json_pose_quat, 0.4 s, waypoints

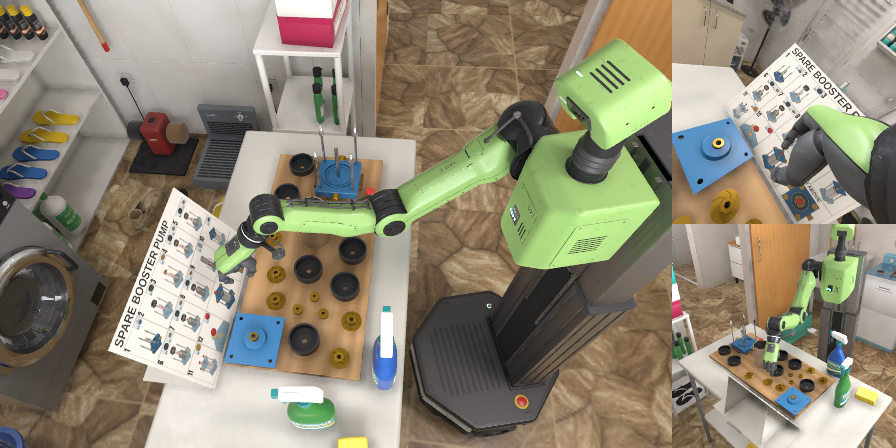R 736 -71 185, 2 -2 -100, 98 22 2, 19, tips 15 23 124, 15 71 125, 6 43 75, -10 40 66. Base. Camera 508 454 1169, -2 -54 -84, -99 13 -7
{"arm": {"position": [0.736, -0.071, 0.185], "rotation": [0.013, 0.624, 0.781, 0.001], "gripper": 0.019, "thumb": [0.015, 0.023, 0.124], "index": [0.015, 0.071, 0.125], "middle": [0.006, 0.043, 0.075], "ring": [-0.010, 0.040, 0.066]}, "base": [0.000, 0.000, 0.000]}

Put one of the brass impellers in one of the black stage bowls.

{"arm": {"position": [0.676, -0.066, 0.067], "rotation": [0.001, 0.621, 0.784, 0.002], "gripper": 0.020, "middle": [0.006, 0.043, 0.074], "ring": [-0.010, 0.040, 0.065]}}
